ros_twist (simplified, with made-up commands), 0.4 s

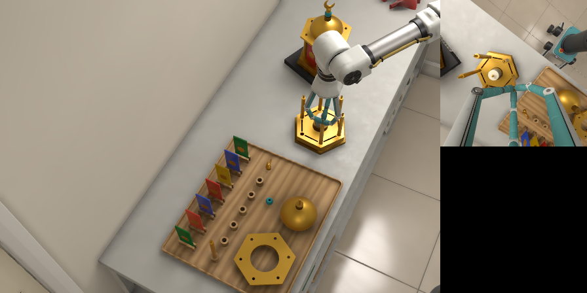R 459 -389 1004, -1 0 -100, 0 100 0, 1, tips 0 -6 199, 7 5 199, -5 3 199. Base. Camera 268 535 2274, 28 -48 -83, -91 -40 -8

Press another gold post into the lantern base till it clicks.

twist: {linear: {x: -0.003, y: -0.004, z: -0.038}, angular: {x: 0.02, y: -0.01, z: 0.00}}
gripper: {position: 0.000}
thumb: {thumb_x: 0.000, thumb_y: 0.000, thumb_z: 0.000}
index: {index_x: -0.003, index_y: -0.004, index_z: -0.002}
middle: {middle_x: 0.004, middle_y: 0.001, middle_z: -0.002}
cmd_vel: {linear: {x: 0.000, y: 0.000}, angular: {z: 0.000}}
